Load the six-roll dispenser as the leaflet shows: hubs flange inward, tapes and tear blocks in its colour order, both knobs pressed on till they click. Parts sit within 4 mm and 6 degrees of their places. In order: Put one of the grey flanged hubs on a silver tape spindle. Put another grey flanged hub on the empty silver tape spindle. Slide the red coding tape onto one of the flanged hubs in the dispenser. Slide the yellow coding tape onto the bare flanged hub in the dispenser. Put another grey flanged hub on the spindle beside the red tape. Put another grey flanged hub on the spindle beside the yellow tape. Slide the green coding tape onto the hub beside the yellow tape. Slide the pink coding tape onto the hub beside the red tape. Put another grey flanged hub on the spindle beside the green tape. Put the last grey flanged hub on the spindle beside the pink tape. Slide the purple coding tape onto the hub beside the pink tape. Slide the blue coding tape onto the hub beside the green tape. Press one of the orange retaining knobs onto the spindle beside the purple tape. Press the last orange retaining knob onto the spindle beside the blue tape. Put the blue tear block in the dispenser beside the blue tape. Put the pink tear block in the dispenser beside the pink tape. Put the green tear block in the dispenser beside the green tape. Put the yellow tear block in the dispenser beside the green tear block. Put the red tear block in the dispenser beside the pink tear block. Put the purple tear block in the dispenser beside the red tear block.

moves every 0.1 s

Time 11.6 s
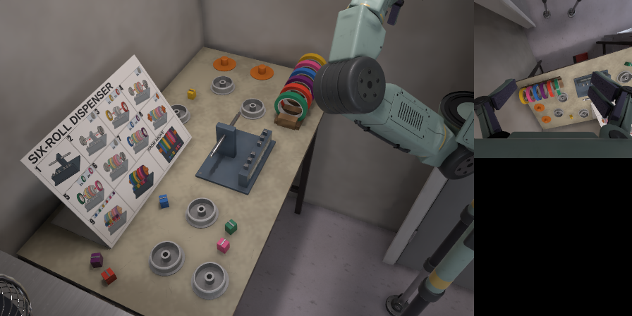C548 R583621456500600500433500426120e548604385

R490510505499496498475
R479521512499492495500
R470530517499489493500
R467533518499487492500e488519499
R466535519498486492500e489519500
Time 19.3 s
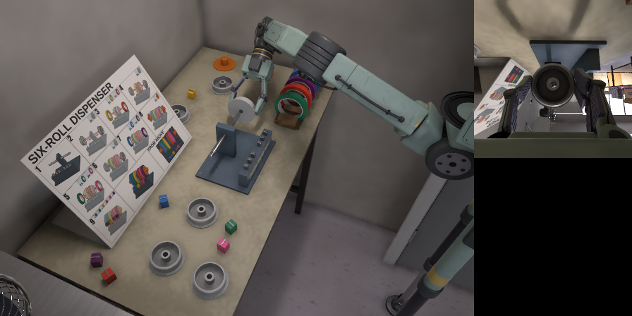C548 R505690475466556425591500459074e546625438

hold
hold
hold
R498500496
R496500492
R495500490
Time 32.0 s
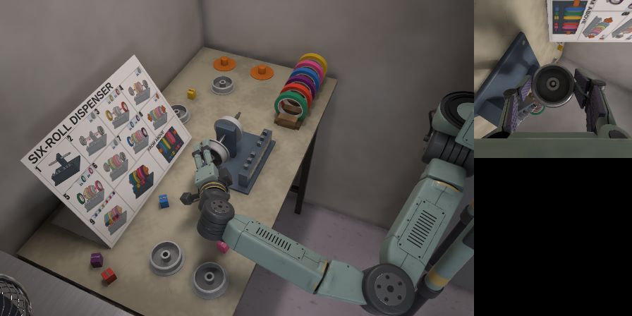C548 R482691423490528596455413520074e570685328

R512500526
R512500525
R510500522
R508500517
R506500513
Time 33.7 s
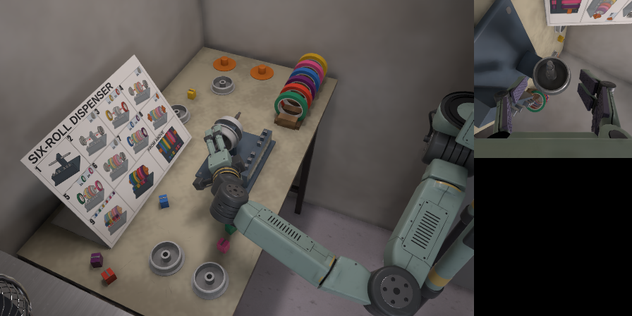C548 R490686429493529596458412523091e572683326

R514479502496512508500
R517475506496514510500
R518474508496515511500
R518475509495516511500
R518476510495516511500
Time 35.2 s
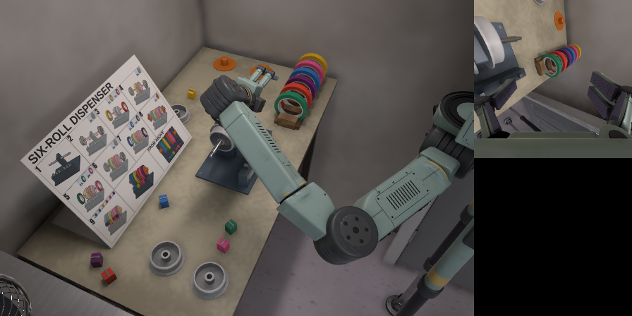C548 R515663449537560571540421546120e549658343

R513498519495515511500
R513498519495515511500
R513498518495515511500
R513497518495515511500
R512498518496515510500
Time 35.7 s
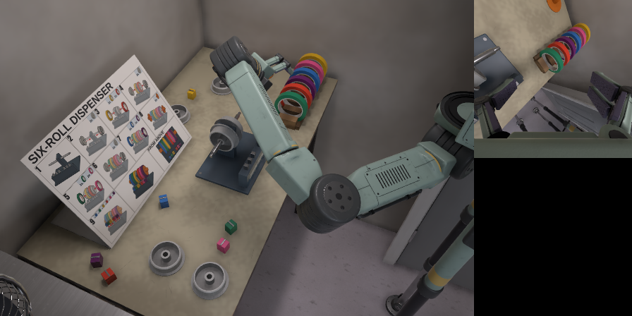C548 R522662459541574553567436538120e541649355

R512498518496515510500
R512498518495515511500
R513497518495515512500
R513497518496515511500
R512498518496515510500
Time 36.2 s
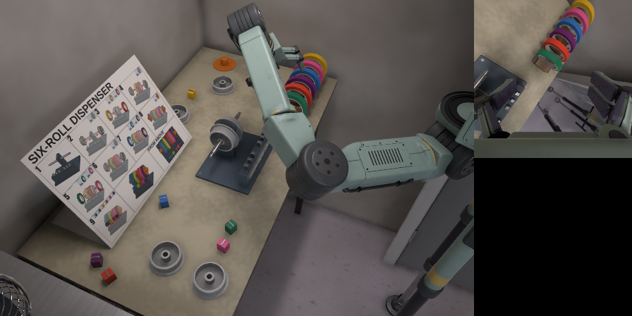C548 R529660469537587534588455518120e537641368

R513498519495515511500
R513498520495515511500
R513497519495515511500
R513497519495515511500
R513498520496515511500
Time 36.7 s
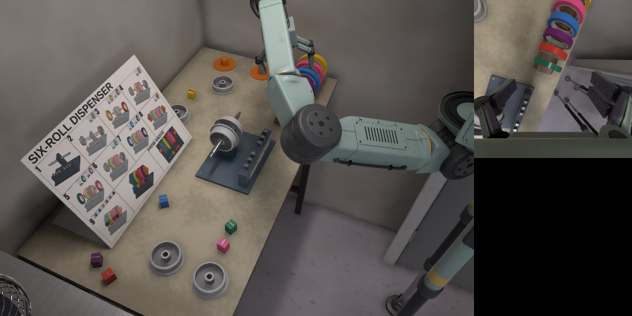C548 R535659478527595518596473498120e535632384

R514502521496515511500
R515509521496515511500
R516520521495515511500
R516529521495515511500
R517536521496515511500
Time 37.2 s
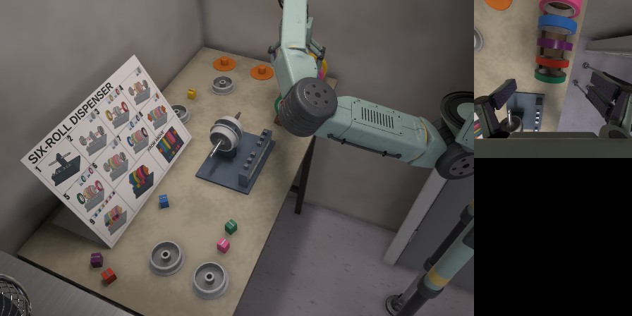C548 R543666489510599504596491472120e535628399

R516539519497513510500
R511536512498509507500
R505530506499505504500
R501517501
hold
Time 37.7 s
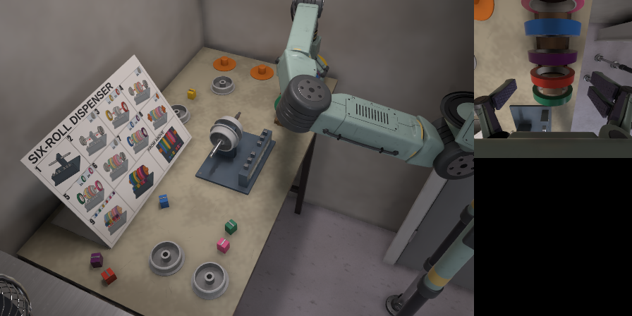C548 R548683495500600500591500459120e534632407

R500500500
hold
R500501500
R500511500
R499521500
R499526500
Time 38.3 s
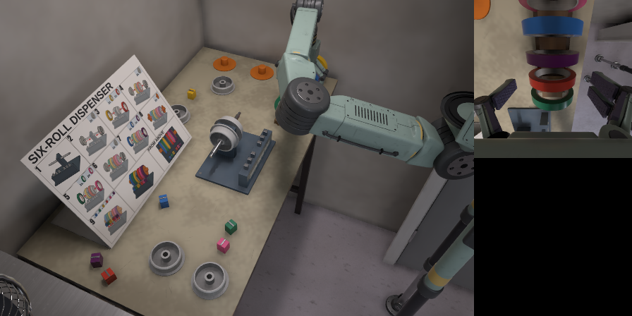C548 R548687495500600500591500459120e533634406

R499525500501500499500
R499523500
R500519500
R500517500
R500514500
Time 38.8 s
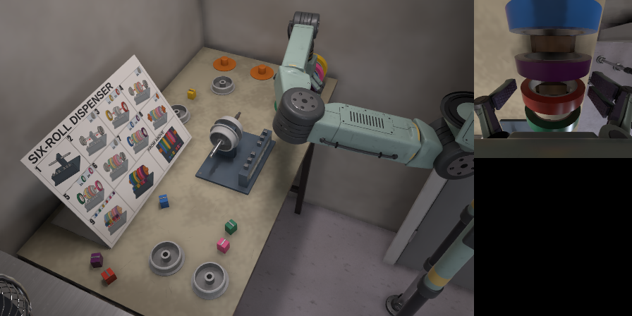C548 R547699495501600501591500459120e532640406

R500509500
hold
hold
R500499500500500500460
R500500500500500500460
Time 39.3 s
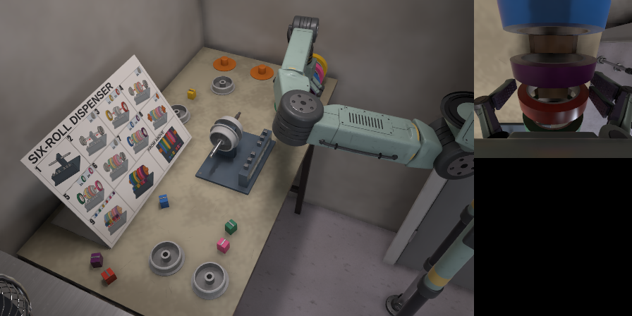C548 R547701495501600501591500459119e532641406

R500500500500500500460
R500500500500500500460
R500500500500500500460
R500500500500500501490
R500500500500500500490
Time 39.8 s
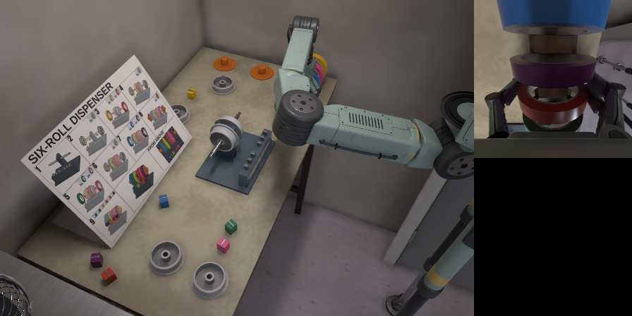C548 R547701495500600501591500459104e532641406

R500500500500500500490
R500498500
R500486500
R499472499
R497463499
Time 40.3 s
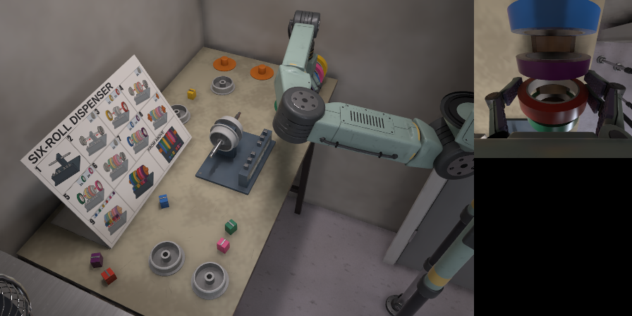C548 R547695495500600501591500459103e532638405

R494460501
R487457502
R479457502
R472467497
R469481492
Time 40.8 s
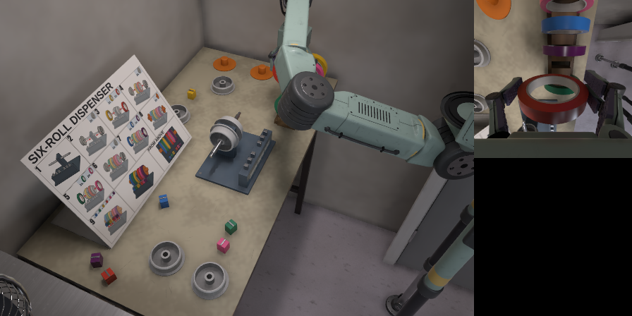C548 R540676495501600501591500459103e535629406

R463497483
R460510477
R458518473
R459522472
R460526472499500501500
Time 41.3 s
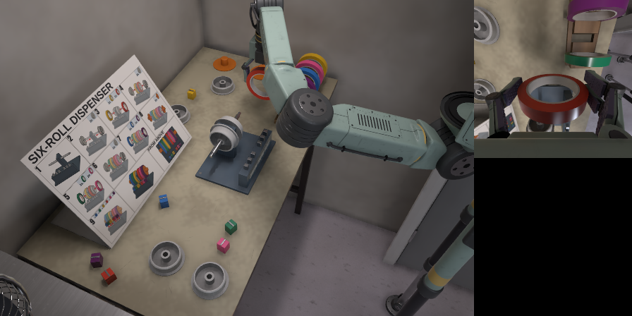C548 R520678485501600501591500459103e533634395

R462527473
R468524472
R473519469
R479513468
R483509469
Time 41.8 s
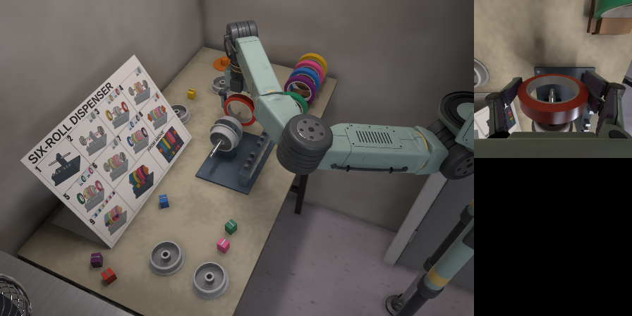C548 R502691468500600500591500459103e533640383

R487504473
R491501478
R495500487
hold
hold
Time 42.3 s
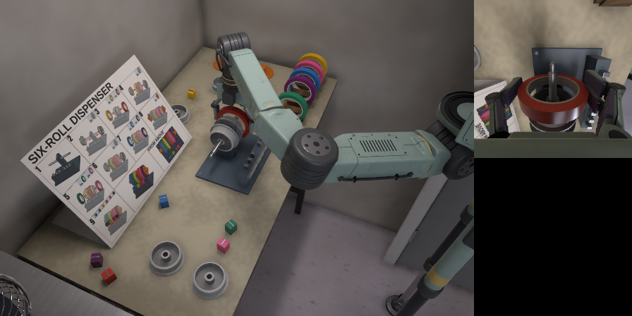C548 R498692458500600500591500459103e534641376

hold
R500499500
hold
hold
R500499501
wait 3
R498500496
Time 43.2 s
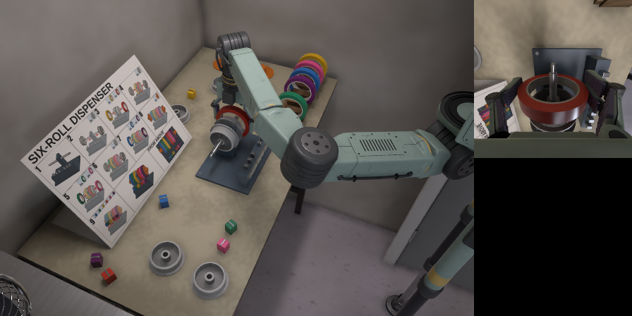C548 R498692458500600500591500459103e534641376

R496501491
R495501488
R495500488
R495499489
R496500490
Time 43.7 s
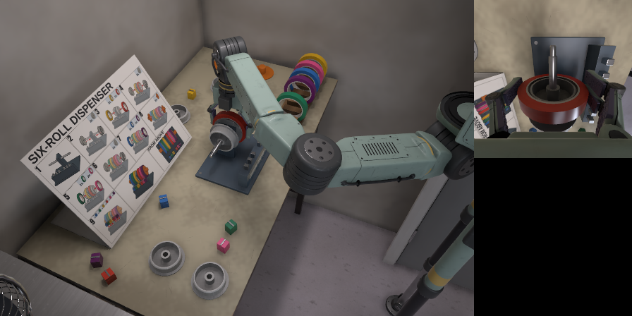C548 R495692453500600500591500459103e535641373

R497500494
R499500498
hold
hold
R500500499500500500513
hold
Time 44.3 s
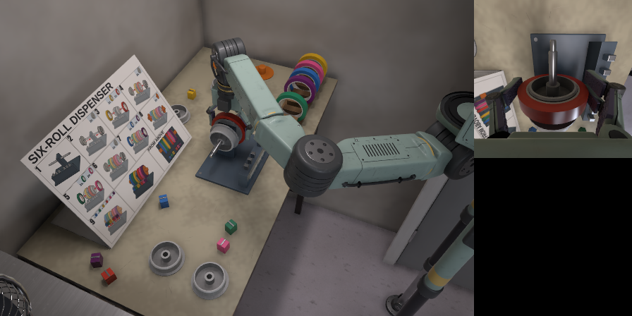C548 R495692452500600500591500459103e535641371

hold
hold
hold
hold
R500492501
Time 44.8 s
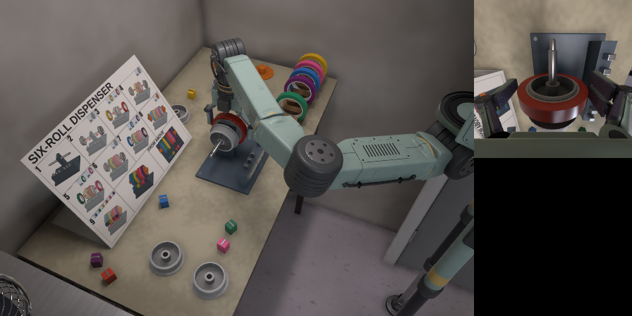C548 R495692451500600500591500459117e535641371

R500478501
R503469505
R508470512501500499500
R515475524502500499500
R522481536503500499500
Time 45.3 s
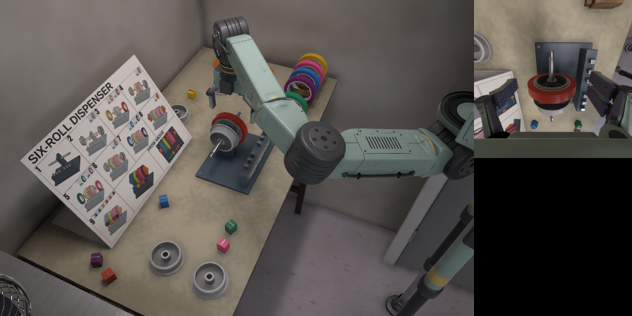C548 R497680455501600501591500459117e536635376

R528485543504500498500
R530489544504500498500
R533493544504500498500
R536496543504500498500
R538500542505500498500
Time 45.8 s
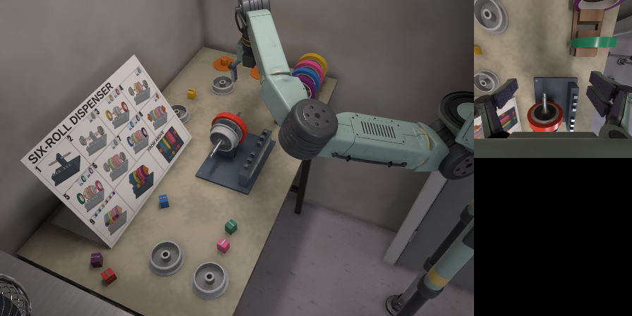C548 R514674480504600508591500459117e534633389

R538502541505500498500
R539503541505500498500
R539503541505500497500
R540503541505500497500
R539503540505500498500
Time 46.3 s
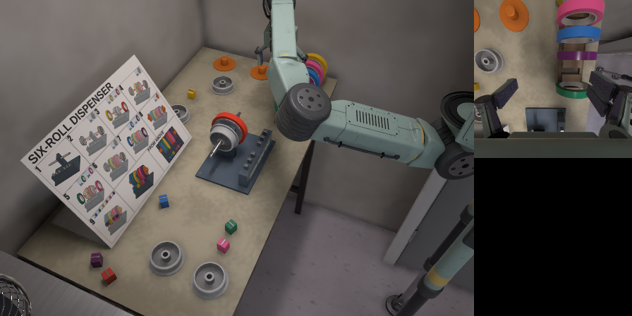C548 R535675501508598516591500459117e533633403

R539503540505500498500
R538503540505501498500e502508530
R537503540505501498500e504507532
R538503540505500498500
R535504537505500498500
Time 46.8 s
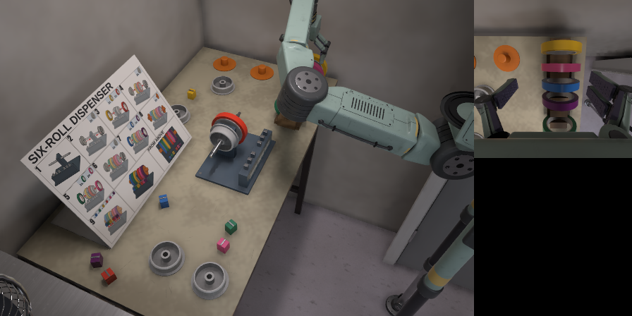C548 R555677523511596524591500459117e536635420

R529504531504500498500
R520509522503500499500
R510515511
R503515504
R500508501
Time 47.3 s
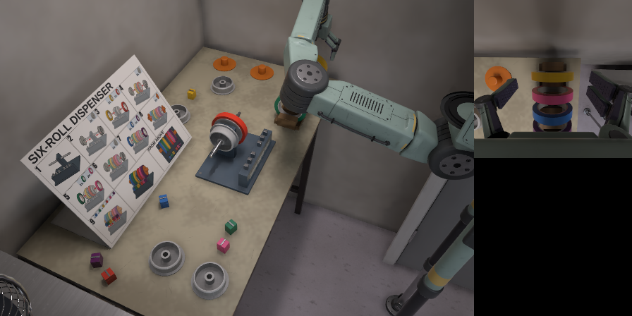C548 R565682533512595528591500459117e538638428

hold
hold
hold
R500511500
R500522500
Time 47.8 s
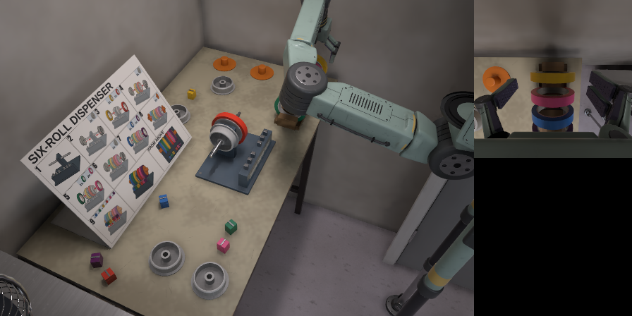C548 R565684533512595528591500459117e537639428

R500527500
R499525499
R499522499
R500519500
R500517500
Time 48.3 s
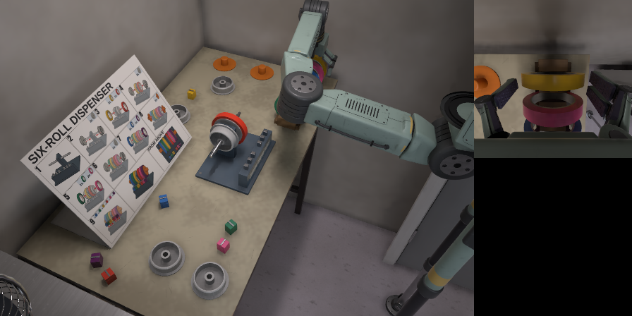C548 R565698532513595528591500459117e536645428

R500515500
R499509500
hold
hold
R501500500501500499460
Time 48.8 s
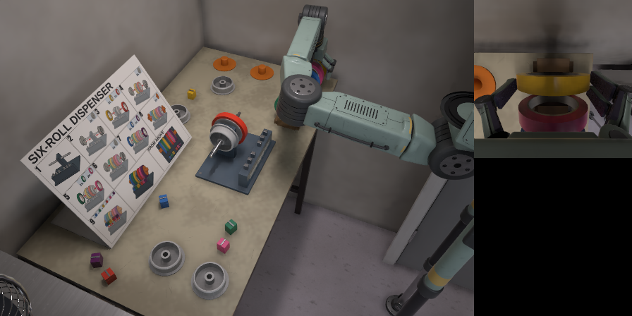C548 R564701532513595528591500459117e536647427

R500500500500500499460
R500500500500500500460
R500500500500500500460
R500500500500500500460
R500500500500500500490
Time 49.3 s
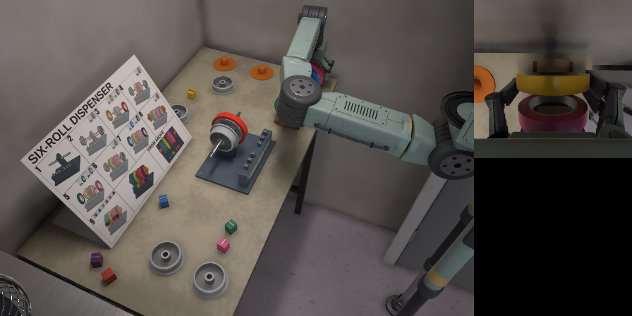C548 R564701532513595528591500459104e535647427

R500498500500500500490
R500486500500500500490
R500471500
R499460499500500501500
R498457498
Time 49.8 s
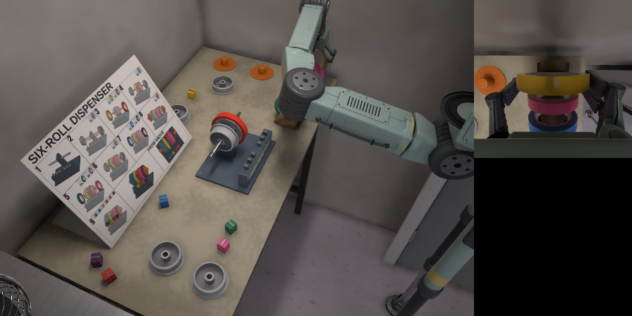C548 R564688532512595529591500459104e536642427

R495453495
R491450491
R488447488
R486450484
R481457476
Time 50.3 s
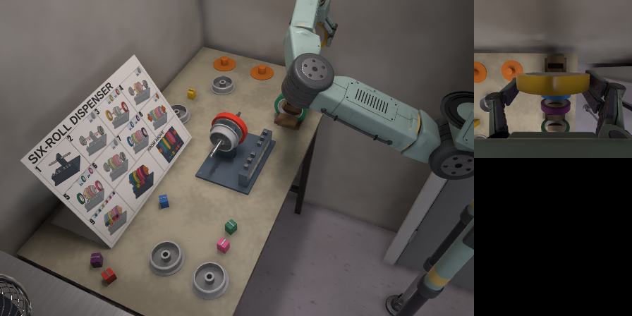C548 R559664527512595529591501459104e538630423

R476465467
R473478460
R470488455
R470496454
R469498454
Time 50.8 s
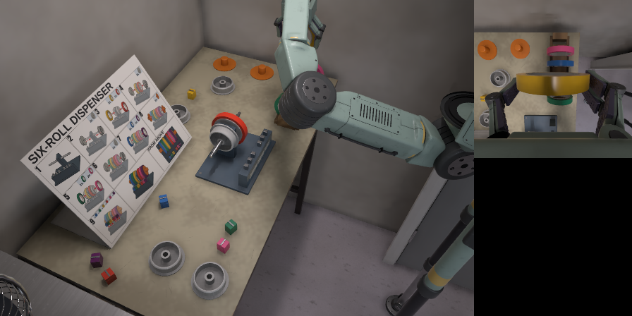C548 R545653506512595529591501459104e535628404

R469499452
R470498453
R470499453
R469498453
R469498453
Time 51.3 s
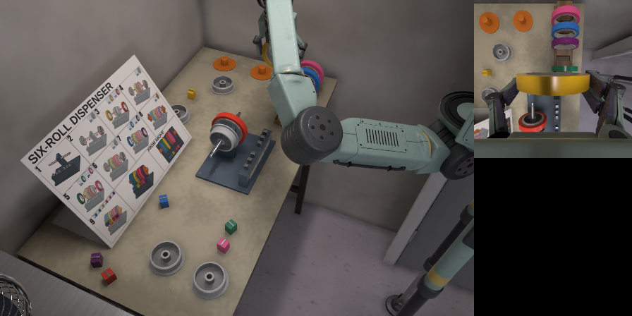C548 R529652481512595529591501459104e535632383

R468498453
R469498454e508501469
R469498452e512495467
R470498453e512496470
R469498453e513493473
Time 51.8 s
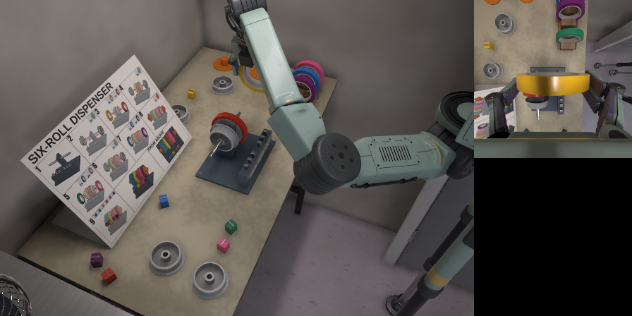C548 R511651453513595529591500459104e540633365

R470498454e513491477
R470497453e511494481
R470498454e509498484
R470499455e511491486
R469505455e509493488
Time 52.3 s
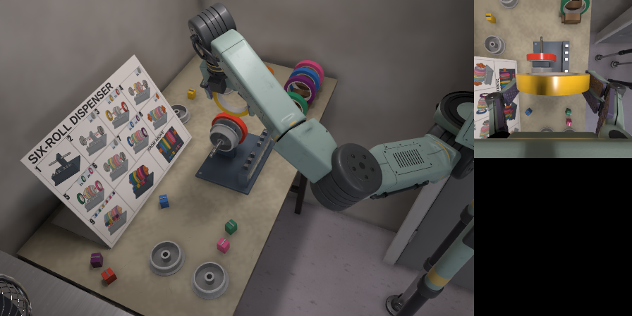C548 R495650429513595529591500459104e546630355

R469513457
R471527465
R475539475
R482548488
R487552496
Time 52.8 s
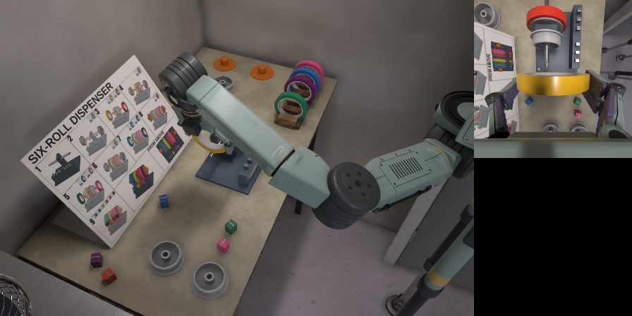C548 R483665415513595529591500459104e546637351

R489554500
R491551502
R497540509
R503528517
R508517525
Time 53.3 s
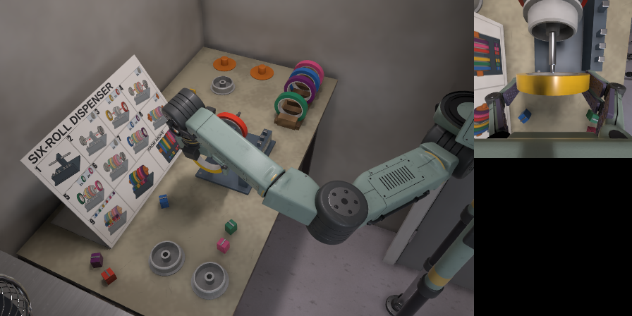C548 R480690420513595528591500459104e544649350

R512509529
R513504528
R511501523
R506500513
R502500504
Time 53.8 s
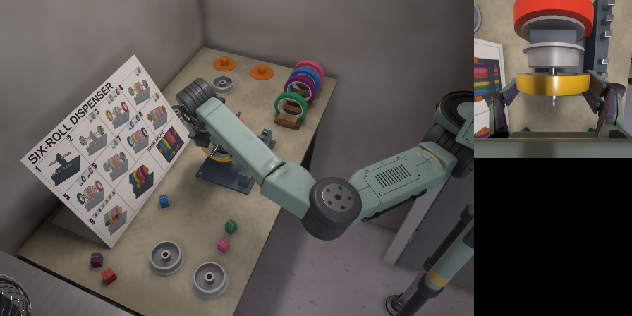C548 R485692431512595528591500459104e542651353

hold
hold
R502499505
R504499509499500499500
R505499511
R505500511
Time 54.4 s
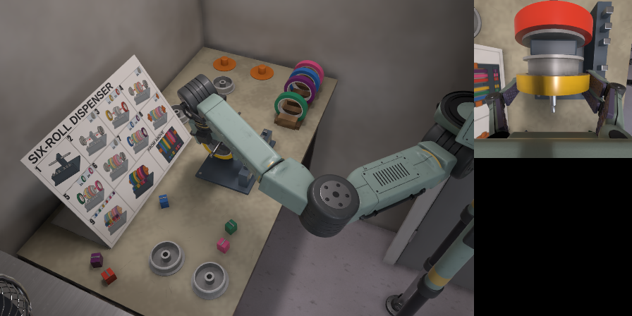C548 R487691434513595527591499459104e541650355

R505500511
R505500510
R503500507
hold
hold
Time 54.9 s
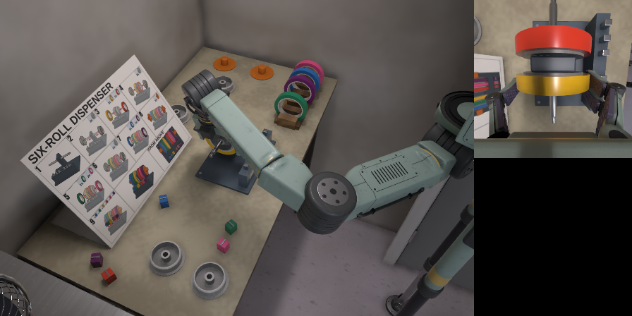C548 R488692438513595528591499458104e541650356

R500500500500500500513
hold
hold
R500500500
hold
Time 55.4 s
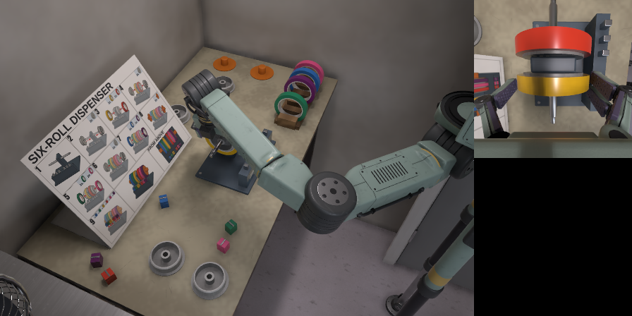C548 R488692438513595528591499458117e541650356

hold
R499493498
R497480494
R496469497
R497467505501499500500
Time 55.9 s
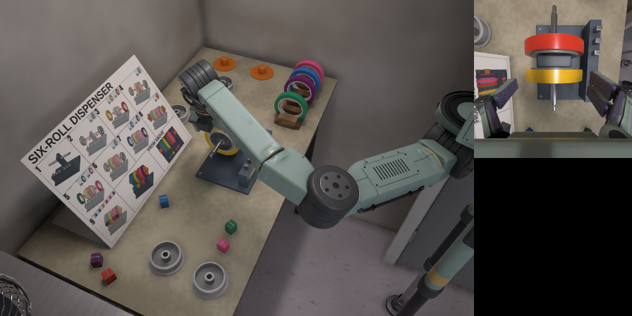C548 R487682437513595528591499459117e541646357

R498468518502499500500
R499469531503498499500
R500472542504497499478
R501477548504497499500
R500485550504497499500
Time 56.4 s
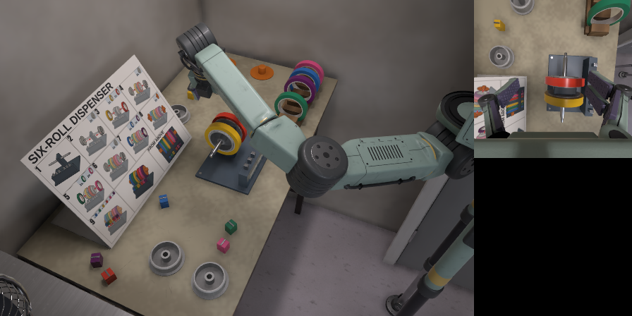C548 R487668456514593534593500463109e537639369

R500491553504497499500
R500497552504497499500
R500499553504498499500
R500500553504498499500
R500501554505497499500
